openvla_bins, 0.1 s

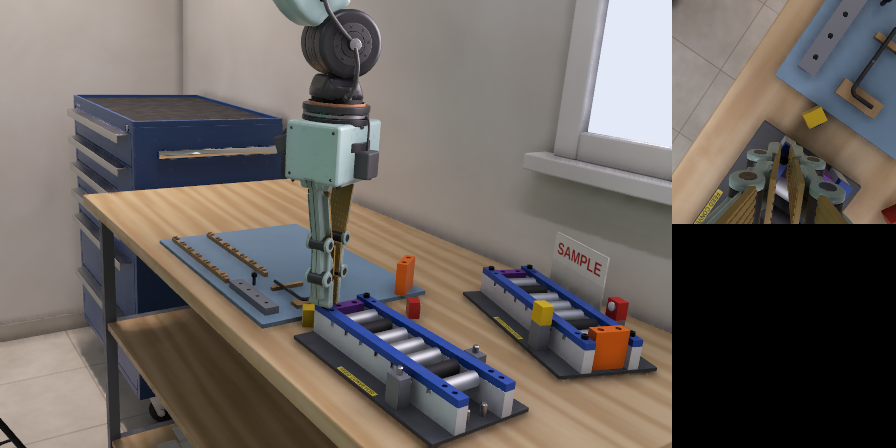R -15 92 951, -6 96 28, 50 -21 84, 8. Base. Camera 429, 6 -96 -27

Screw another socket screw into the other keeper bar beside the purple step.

128 128 128 125 159 138 0 128 128 128
